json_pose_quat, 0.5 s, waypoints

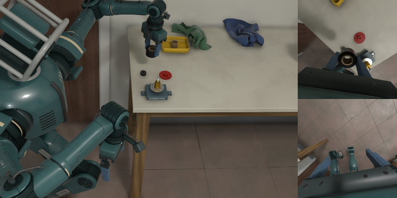R 391 -143 208, 0 0 -100, 0 -100 0, 110. L 316 511 138, -1 0 -100, 85 -53 -1, 50. Base. Camera 639 -820 1205, -16 69 -71, 95 30 8
{"right": {"position": [0.391, -0.143, 0.208], "rotation": [0.000, 1.000, 0.000, 0.000], "gripper": 0.110}, "left": {"position": [0.316, 0.511, 0.138], "rotation": [0.004, -0.876, -0.483, 0.002], "gripper": 0.050}, "base": [0.000, 0.000, 0.000]}

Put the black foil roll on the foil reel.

{"left": {"position": [0.377, 0.404, 0.132], "rotation": [0.001, -0.876, -0.482, 0.002], "gripper": 0.045}}
